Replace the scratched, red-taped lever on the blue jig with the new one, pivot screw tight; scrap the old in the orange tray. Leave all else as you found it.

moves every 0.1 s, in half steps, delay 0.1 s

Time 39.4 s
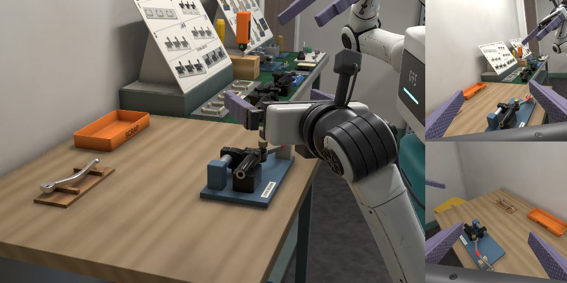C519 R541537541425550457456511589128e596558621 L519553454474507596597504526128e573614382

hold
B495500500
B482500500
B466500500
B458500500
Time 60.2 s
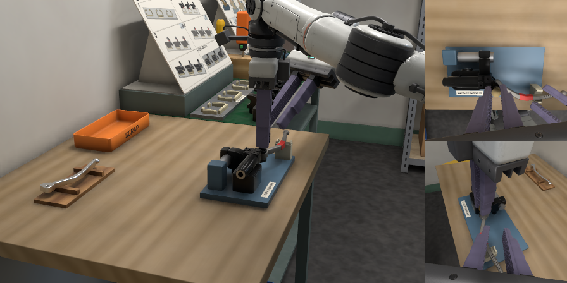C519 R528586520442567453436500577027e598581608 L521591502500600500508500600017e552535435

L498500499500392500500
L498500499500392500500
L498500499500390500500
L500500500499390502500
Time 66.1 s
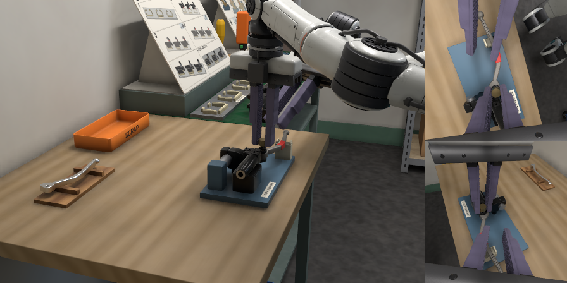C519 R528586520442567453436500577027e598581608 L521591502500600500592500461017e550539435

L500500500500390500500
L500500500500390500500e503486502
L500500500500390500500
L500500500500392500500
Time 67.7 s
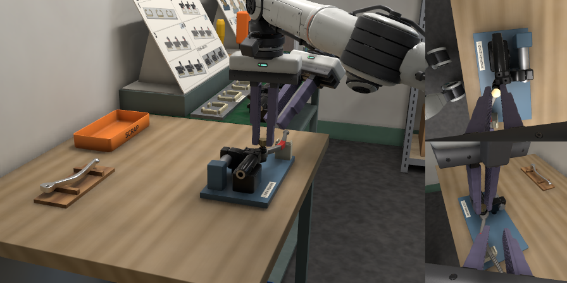C519 R528586520442567453436500577027e598581608 L521591502500600500402500519017e553531435

hold
L500500500500496500500
hold
hold
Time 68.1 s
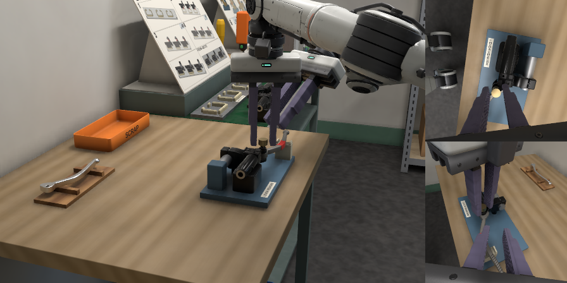C519 R528586520442567453436500577027e598581608 L521591502500600500400500501026e553530435

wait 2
L500500500500548500500
L500500500500594500500
L498502499500608500500
L498502499500608500500
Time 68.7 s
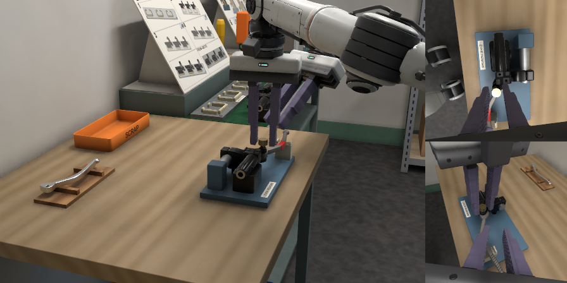C519 R528586520442567453436500577027e598581608 L521591502500600500406500535026e553531435

L500500500500608500500
L500498500500610500500
L500500500500610500500
L500502500500608500500
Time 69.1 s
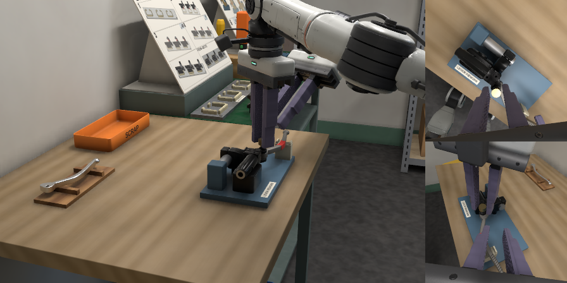C519 R528586520442567453436500577027e598581608 L521591502500600500463500593026e552534435

L500500500500608500500
L502500501500610500500
L502500501500610500500
L500500500500610500500
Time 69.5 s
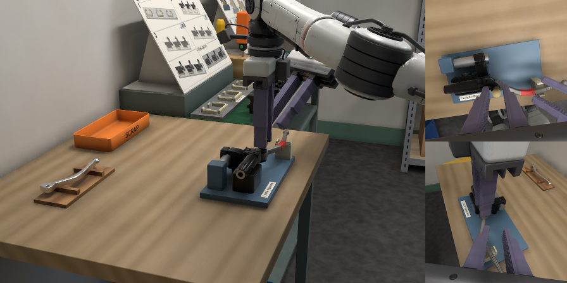C519 R528586520442567453436500577027e598581608 L521591502500600500544500590026e551536435

L499500502500608500500
L500500500500608500500
L500500500500610500500
L500500500500610500500
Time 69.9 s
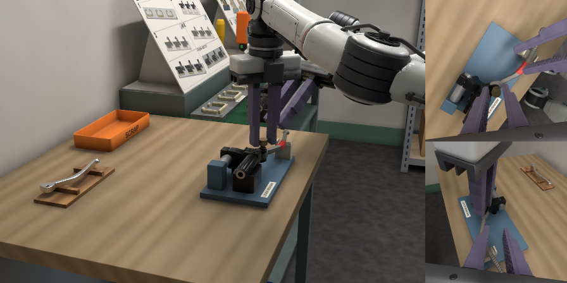C519 R528586520442567453436500577027e598581608 L521591502500600499596500527026e551538435

L500502500500608500500
L500500500500608500500
L500500500501608498500
L500500500500610500500
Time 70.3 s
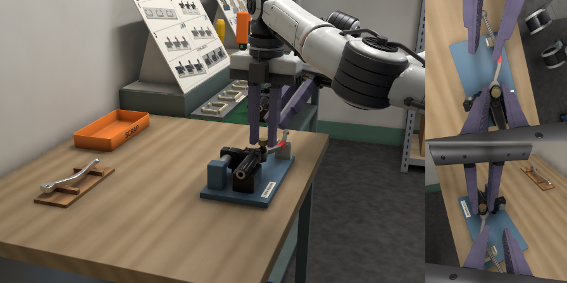C519 R528586520442567453436500577027e598581608 L521591502499600500585500447026e551539435

L498500499500610500500
L500500500498608499500
L500500500498608499500
L500500500500610500500
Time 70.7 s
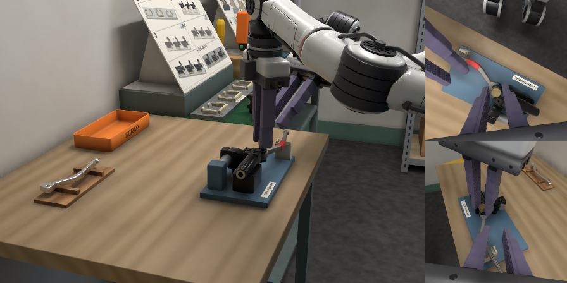C519 R528586520442567453436500577027e598581608 L521591502500600500517500402026e550541435

L500500500500610500500
L500500500500600500500
L500500500500562500500
L500500500500522500500
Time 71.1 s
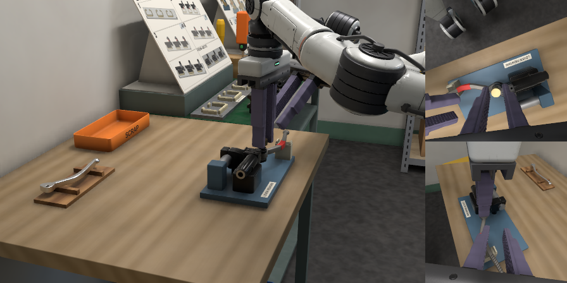C519 R528586520442567453436500577027e598581608 L521591502500600500440500420026e550542436

hold
L500500500500500500483
hold
hold
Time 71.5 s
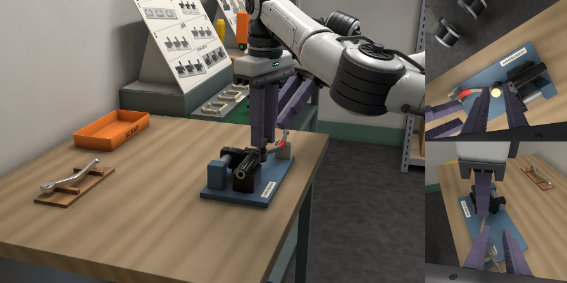C519 R528586520442567453436500577027e598581608 L521591502500600500433500426026e550542436

hold
hold
hold
L500500500499492502500
L500500500499452502500
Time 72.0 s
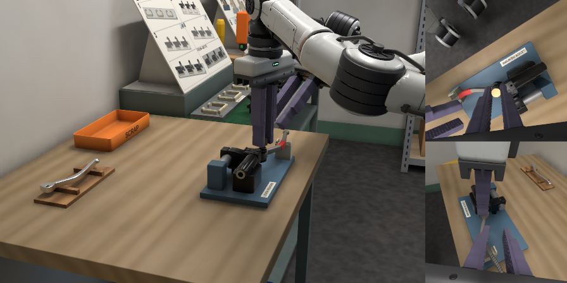C519 R528586520442567453436500577027e598581608 L521591502500600500433500426016e550542436

L500500500500412500500
L500500500500394500500
L500500500500392500500
L500500500500392500500
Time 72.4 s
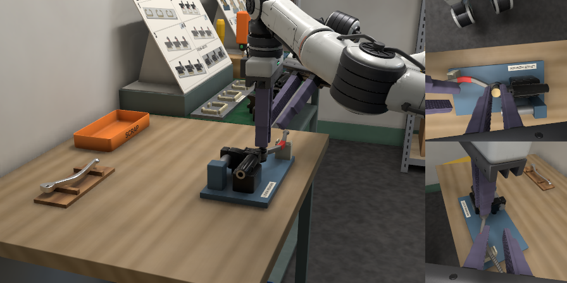C519 R528586520442567453436500577027e598581608 L521591502500600500482500402016e550541435

L500500500500390500500
L500500500500390500500
L500500500500392500500
L500500500500392500500
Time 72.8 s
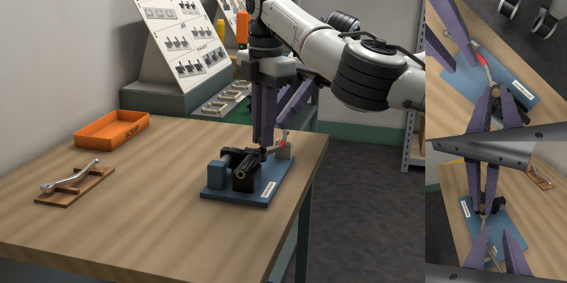C519 R528586520442567453436500577027e598581608 L521591502500600500561500421016e550540435

L500500500500390500500
L500500500500390500500
L500500500500392500500
L500500500500392500500e503486499
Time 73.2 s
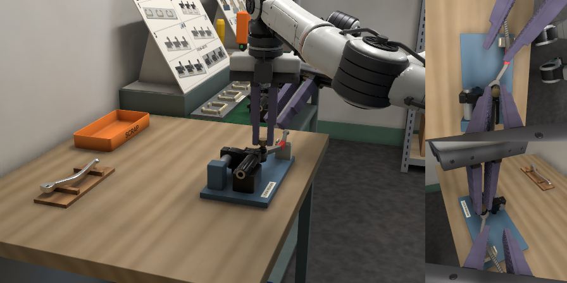C519 R528586520442567453436500577027e598581608 L521591502500600500600500492016e551539435

L500500500500390500500
L500500500500390500500
L500500500500390500500
L499500502500390500500
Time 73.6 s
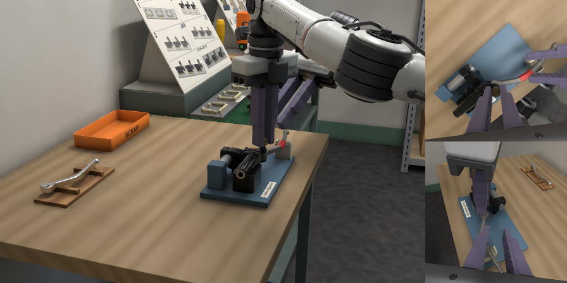C519 R528586520442567453436500577027e598581608 L521591502500600500573500569016e551536435

L498500499500392500500
L498500499500392500500
L498500499500390500500
L498500499500390500500
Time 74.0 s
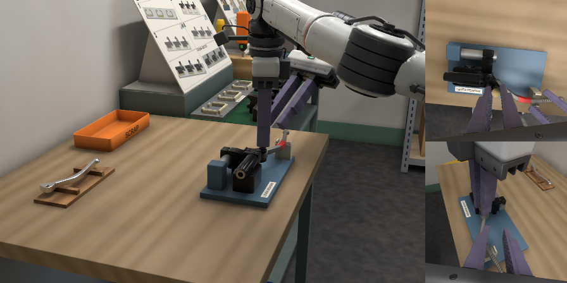C519 R528586520442567453436500577027e598581608 L521590502500600500498500600016e552535434

L498500499500392500500
L498500499500392500500
L498500499500390500500
L498500499500390500500
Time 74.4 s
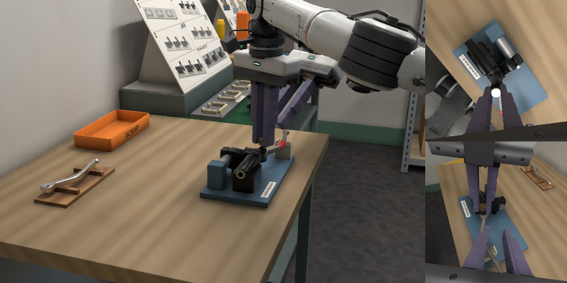C519 R528586520442567453436500577027e598581608 L521590502500600500425500566016e553532434

L498500499500398500500
L498496499500436500500
L500492500
L500492500
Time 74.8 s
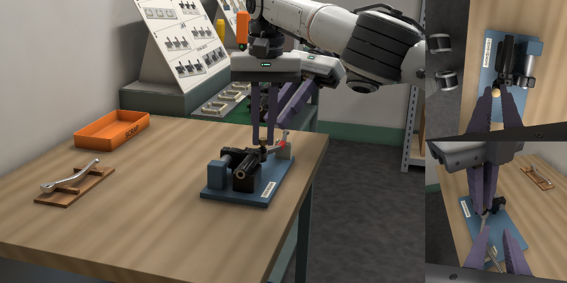C519 R528586520442567453436500577027e598581608 L521590502500600500400500502016e553530435

hold
hold
hold
L500476500
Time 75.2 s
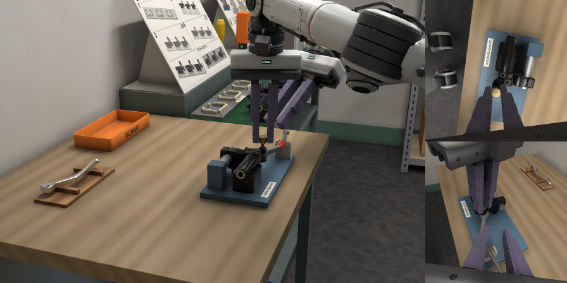C519 R528586520442567453436500577027e598581608 L521589502500600500400500501016e554530435

R500502496 L499452497
R498510473495500504500 L497454486
R493520451492500509500 L492472471
R492524448492500509500 L482484445
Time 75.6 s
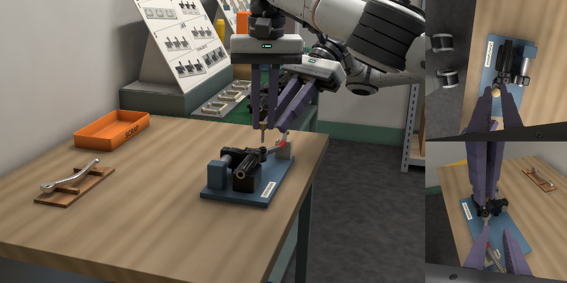C519 R528588516441564451436500577027e597582607 L521581500500600500400500502016e555527435

R493524458493500507500 L477490423
R492524471 L478494421
R491524485499500502500 L483498436498500499500
R491516495 L491498464
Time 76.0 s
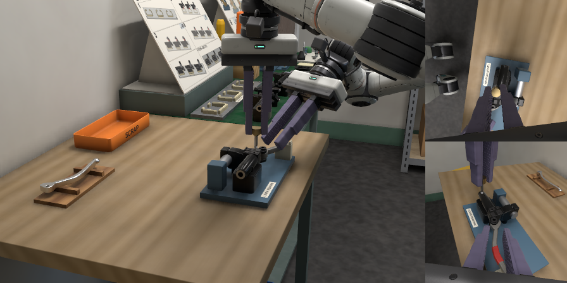C519 R526593508438560449436500577027e595589603 L516579485500600501400500501016e554526423

R498506499 L497498489
hold
R500500500500500500474
hold
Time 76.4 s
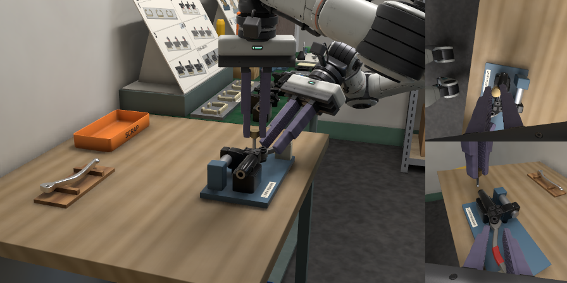C519 R525595508438560449436500577027e595590602 L515579482500600500400500502016e555526420

hold
hold
hold
hold
R504500509
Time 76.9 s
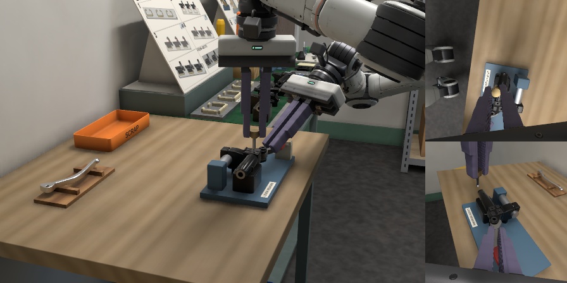C519 R525595508438560449436500577009e595590602 L515579482500600500400500502016e555526420

R507500519
R509498527
R510494530
R509476524
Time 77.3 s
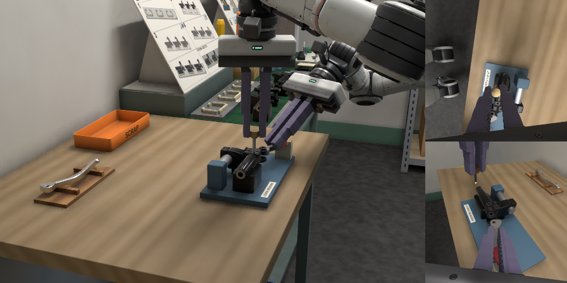C519 R527595512438560449436500577009e598589605 L515579482500600500400500502016e555526420

R507456516
R504448512
R503456511
R501474506
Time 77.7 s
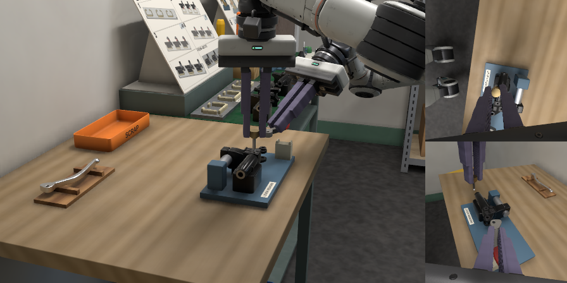C519 R528585516438560449436500577009e599584608 L515579482500600500400500502016e555526420

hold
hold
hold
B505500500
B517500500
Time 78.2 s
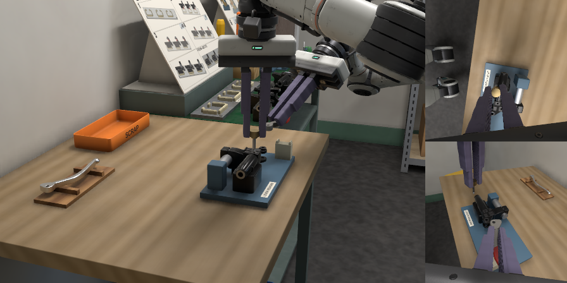C519 R528583516438560449436500577009e598583608 L515579482500600500400500502016e555526420

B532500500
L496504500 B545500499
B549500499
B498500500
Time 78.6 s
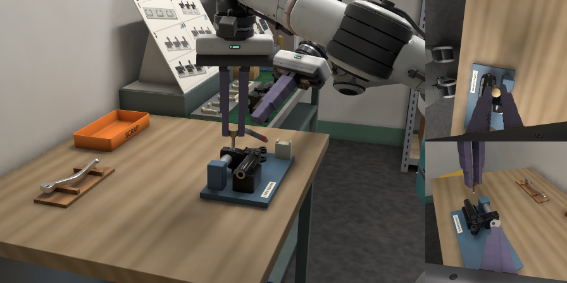C519 R516583517438559449437500577000e586583609 L503579483500600500400500502016e542526421

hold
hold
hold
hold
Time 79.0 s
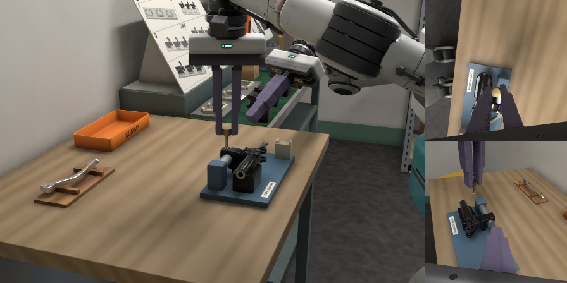C519 R518582517438559449436500577000e586583609 L505577483499600500400499502016e542526421

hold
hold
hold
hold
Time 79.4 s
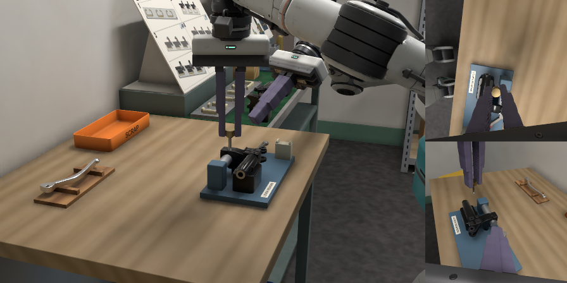C519 R517583517438559449436500577000e587583609 L504579483500600500400500502016e543526420

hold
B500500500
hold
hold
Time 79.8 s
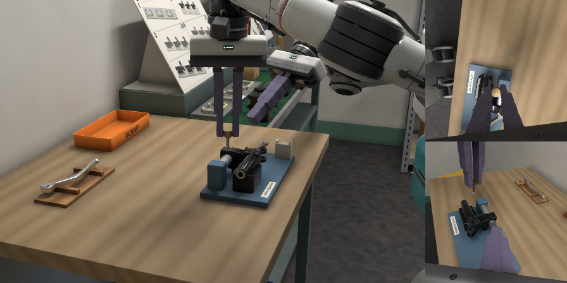C519 R516584517438560449436500577000e587583609 L504579483500600500400500502016e543526421

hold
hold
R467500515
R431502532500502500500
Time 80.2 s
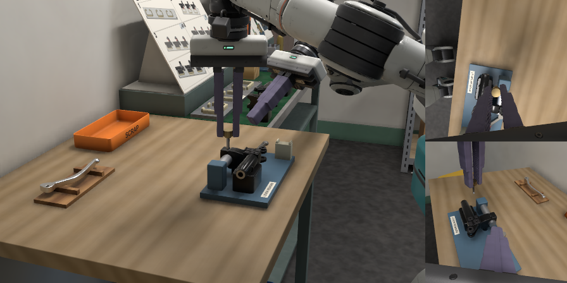C519 R516583517438560449436500577000e587583609 L504579483500600500400500502016e543526421

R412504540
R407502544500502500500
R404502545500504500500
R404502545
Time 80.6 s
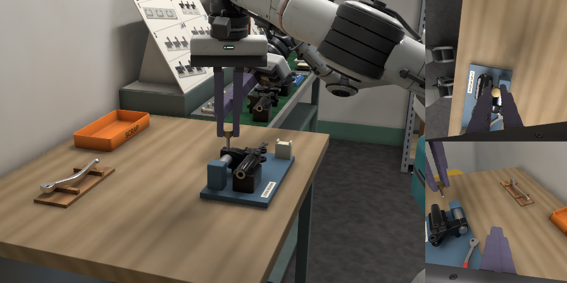C519 R496584527438560450438501578000e583583607 L504579483500600500400500502016e543526421

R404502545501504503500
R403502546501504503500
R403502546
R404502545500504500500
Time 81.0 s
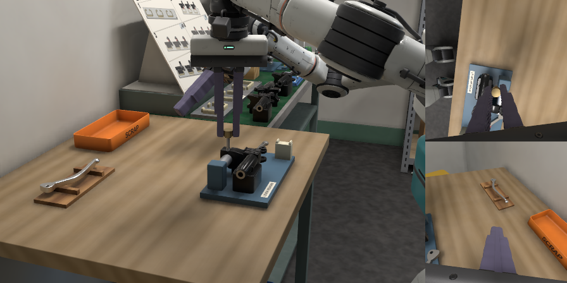C519 R475585537437560451439501579000e576582602 L504579483500600500400500502016e543526421

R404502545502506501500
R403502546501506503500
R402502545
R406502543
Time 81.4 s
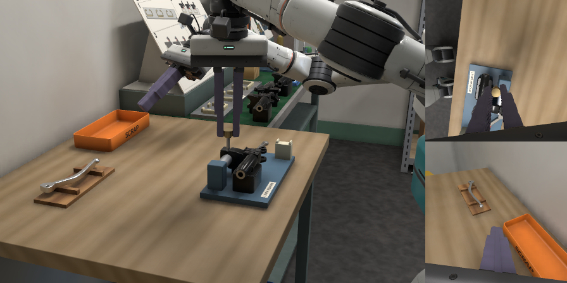C519 R454585547436560452441501581000e566578593 L504579483500600500400500502016e543526421

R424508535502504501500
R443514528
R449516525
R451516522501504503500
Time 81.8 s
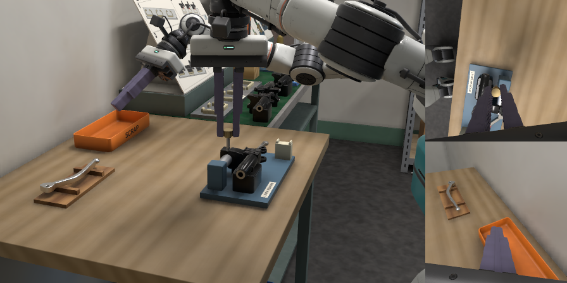C519 R438588554435560453441501581000e555568581 L504579483500600500400500502016e543526421

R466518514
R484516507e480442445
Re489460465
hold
